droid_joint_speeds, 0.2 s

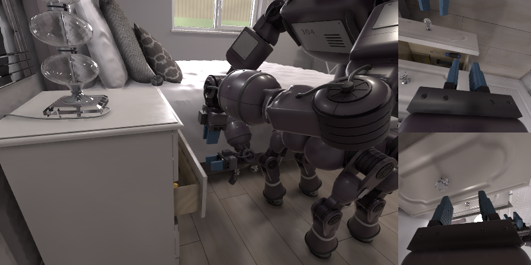R joints 74 31 -98 71 -59 -94 145, 594 -104 97, 100 0 -1, 0 98 17, 54. L joints 95 45 -66 106 53 -84 80, 656 20 288, 6 -7 -100, 1 100 -7, 24. Torso joints 11. Camera 895 590 590, -30 -86 -42, -95 31 3

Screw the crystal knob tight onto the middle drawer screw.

[-0.01, -0.02, 0.03, 0.07, -0.02, -0.02, -0.09, 0.43, -0.01, 0.00, 0.00, -0.01, 0.00, 0.01, -0.01, 0.75, 0.003]
